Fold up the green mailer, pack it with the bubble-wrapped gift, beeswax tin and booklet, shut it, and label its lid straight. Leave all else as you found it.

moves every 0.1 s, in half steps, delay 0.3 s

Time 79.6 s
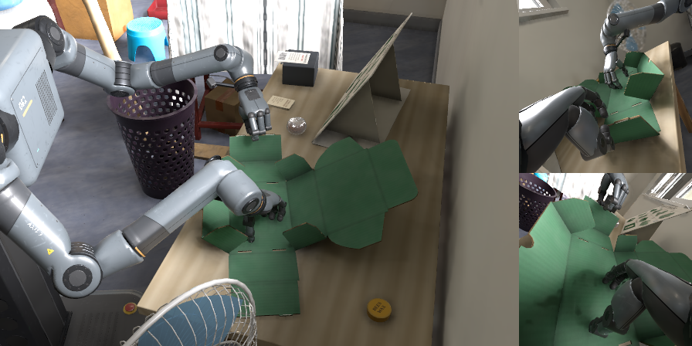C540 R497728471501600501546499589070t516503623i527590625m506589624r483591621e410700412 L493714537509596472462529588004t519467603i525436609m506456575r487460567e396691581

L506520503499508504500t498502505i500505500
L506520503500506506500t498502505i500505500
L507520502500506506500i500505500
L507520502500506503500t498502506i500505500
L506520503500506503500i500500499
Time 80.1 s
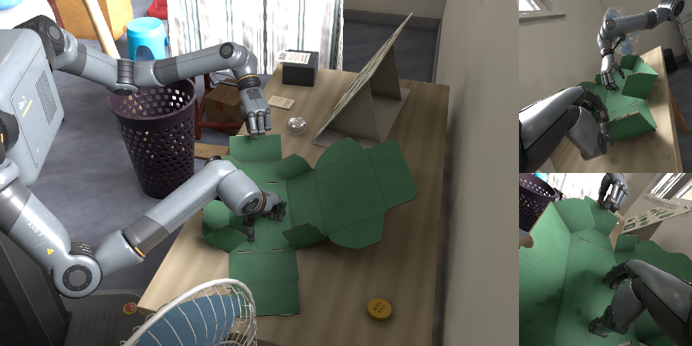C540 R497728471501600501546499589070t516503623i527590625m506589624r483591621e410700412 L492714538505596471467529590000t520463602i525444609m506456575r487460567e399689581

L506520497507506504500i500500499
L507518485521502505500t497502505i500500499
L509514475532500505500t497502505
L509512472537500503500
L508512473537500503500
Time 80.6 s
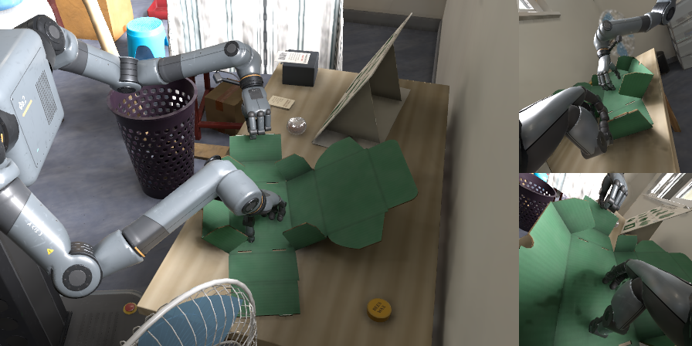C540 R497728471501600501546499589070t516503623i527590625m506589624r484591621e410700412 L492715539501597475471525593000t520460602i525445609m506456575r487460567e402688581

L507512476537500503500t498502505
L507512476537500503500
L507512476537500503500
L507510476537500503500t499501504
L507508476537500503500
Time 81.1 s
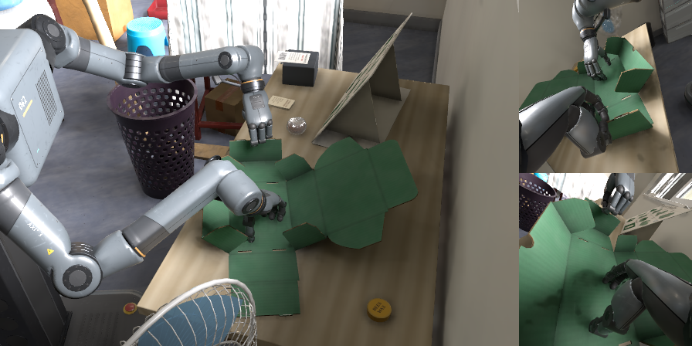C540 R497728471501600501546499589070t516503623i528590625m506589624r483591621e410700412 L492714533500600508471492595000t519459603i525445610m506456575r487460567e407683580

L507492479524500502500t499500503
L507466485500498500500t499498502
L506446477490500501500t500497498i499506497m500500499r500500499
L505450459501500501500t501490494i499512493m500500497r500500497
L508460439513500502500t503486490i499517489
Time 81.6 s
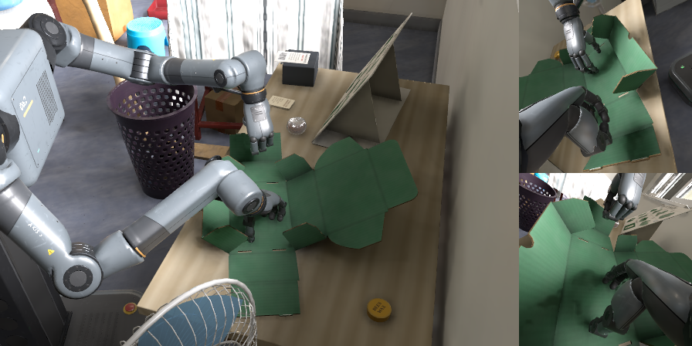C540 R497728471501600501546499589070t516503623i528590625m506589624r483591621e410700412 L493713528498594534472467590000t518460607i525446609m506456575r487460567e415679576

L510468432516500502500m500500497r500500497
L510480435513500502500t503488493i499512492m500500497r500500497
L508494439507500502500t503493496i500507495m500500497r500500497
L508506439t502498498i500503498m500500497r500500497
L509512441t501502500i500499500m500500497r500500497
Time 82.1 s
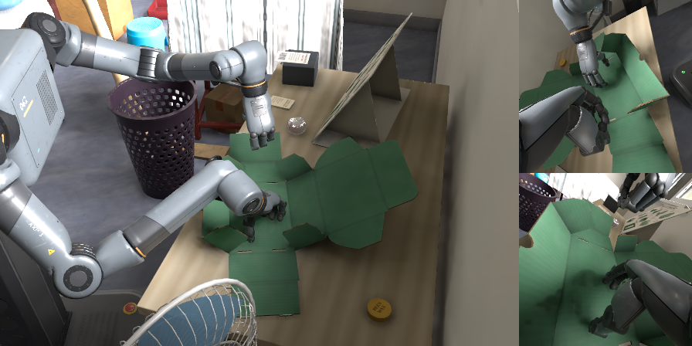C540 R497728471501600501546499589070t516503623i527590625m506589624r483591621e410700412 L493699514498592539471462588000t516457606i524450607m506456571r487460564e423674570

L508516445t501502500i500498500m500500497
L509522449r500499499
L508526453m500499500
L508526453t501498499i500502499m500500502r500499501
L508522462t502492496i500508495
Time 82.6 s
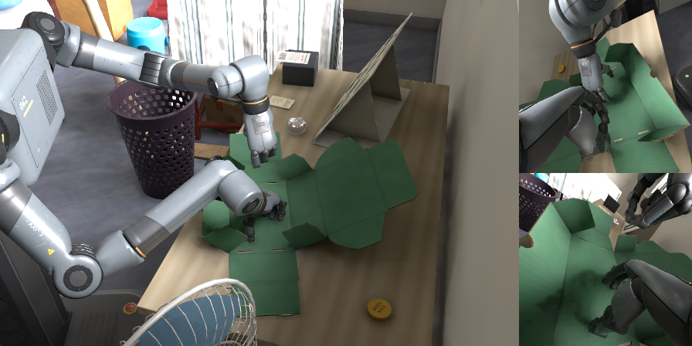C540 R497728471501600501546499589070t516503623i527590625m506589624r483591621e410700412 L494701499497591541471460587000t516460606i524448608m506456567r487460559e429672559

L505514482t503486492i499513491m500501500r500499500
Lt502490495i499510494m500500497r500499497
Lt502495498i500504498
L507504502t501501500i500499500m500500497
Lt501503501i500497501m500499498r500499498
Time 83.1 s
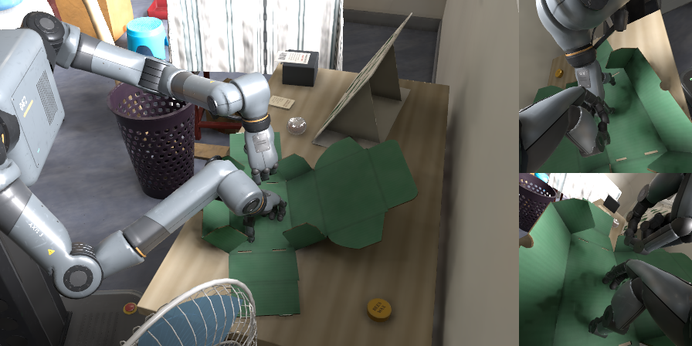C540 R497728471501600501546499589070t516503623i527590625m506589624r484591621e410699412 L495705490498591541471460587000t516458605i524450607m506456568r487458560e430673552

Lm500499500r500500501
Lm500500502r500501502
Lt501496498i500504498m500501504r500502504
Lt502489494i499510493m500501503r500501502
Lt503486492i499513491m500500499r500499500
L504500507t502490494i499509493m500500499r500499499
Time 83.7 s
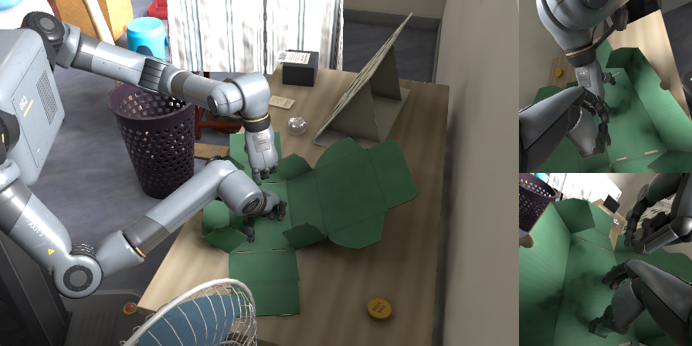C540 R497728471501600501546499589070t516503623i527590625m506589624r484591621e410700412 L495705490498591541471461587000t516460606i524448608m506455564r486457557e430673552

L504490524t502503499i501496499m500500502r500501502
L504484538t500517503i502482503m500501507r500501505
L502484542t498525503i502477504m500501508r500501506
L502486542t500521503i502479503m500500506r500501505
L504490544i501489501r500501504
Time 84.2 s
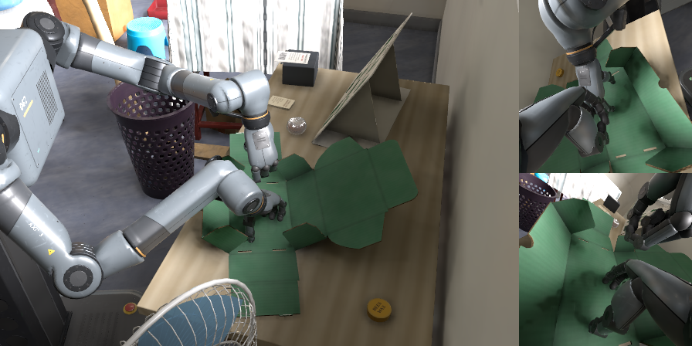C540 R497728471501600501546499589070t516503623i527590625m506589624r484591621e410699412 L495704492498591541471460587000t515457604i524450606m506456567r487458559e430673554

L502492545t502503500i500497500
L502492545r500500501
L504482541t501499500
L504464530i500501500
L504444518
